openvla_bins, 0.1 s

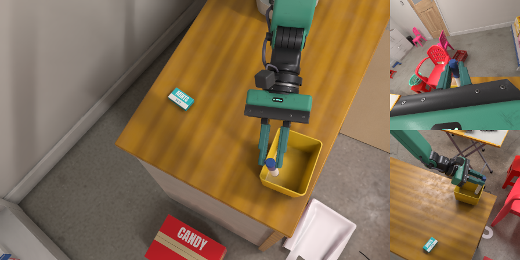R 136 54 650, -13 99 3, -94 -14 31, 19. Camera 830, -10 -37 -92

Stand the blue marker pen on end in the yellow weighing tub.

129 132 140 125 129 129 16
